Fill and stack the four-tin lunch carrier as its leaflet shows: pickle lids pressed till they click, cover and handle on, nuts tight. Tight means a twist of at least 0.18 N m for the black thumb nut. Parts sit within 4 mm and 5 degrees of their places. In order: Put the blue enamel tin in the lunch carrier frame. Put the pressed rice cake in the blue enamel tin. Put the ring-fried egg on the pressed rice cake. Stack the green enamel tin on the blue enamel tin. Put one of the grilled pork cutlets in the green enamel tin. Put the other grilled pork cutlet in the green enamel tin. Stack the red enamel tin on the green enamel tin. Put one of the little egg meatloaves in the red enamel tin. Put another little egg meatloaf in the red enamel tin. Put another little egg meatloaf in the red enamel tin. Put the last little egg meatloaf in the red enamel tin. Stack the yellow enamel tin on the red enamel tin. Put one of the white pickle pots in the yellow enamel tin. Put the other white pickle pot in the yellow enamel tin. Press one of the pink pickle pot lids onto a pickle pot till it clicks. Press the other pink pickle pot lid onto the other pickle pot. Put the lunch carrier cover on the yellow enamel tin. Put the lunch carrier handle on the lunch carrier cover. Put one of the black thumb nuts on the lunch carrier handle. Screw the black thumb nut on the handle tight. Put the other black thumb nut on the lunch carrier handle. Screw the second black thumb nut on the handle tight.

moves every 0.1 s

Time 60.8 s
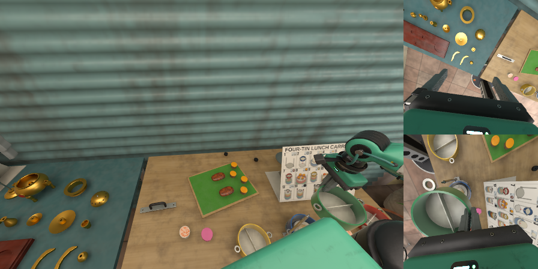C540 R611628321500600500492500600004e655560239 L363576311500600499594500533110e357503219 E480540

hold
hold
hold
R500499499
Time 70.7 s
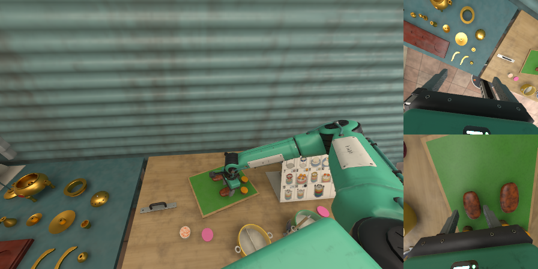C540 R534687353500600499467501594059e610579334 L363576310500600499594500533110e358503218 E480540

hold
hold
hold
hold
R501500500
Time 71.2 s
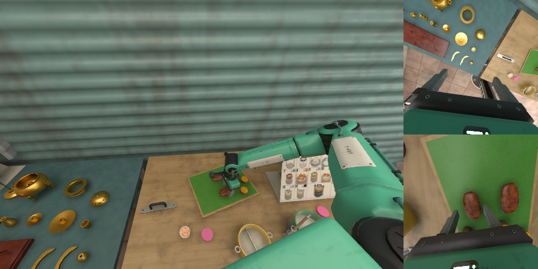C540 R534687354500600500467500594059e609579335 L363576310500600499594500533110e358503218 E480540

hold
R501501500500498500500
R501503500501497500500
R501505501501497500500
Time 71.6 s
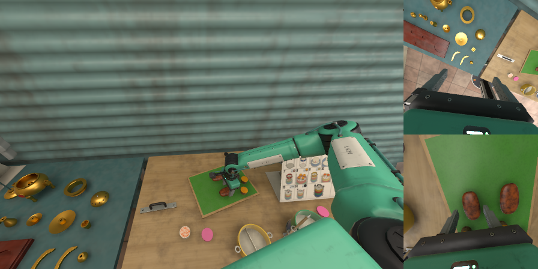C540 R534688354500600500465500594059e609580335 L363576310500600499594500533110e357503218 E480540

R500505501500497500500
R500505500
R500505499
R501504499
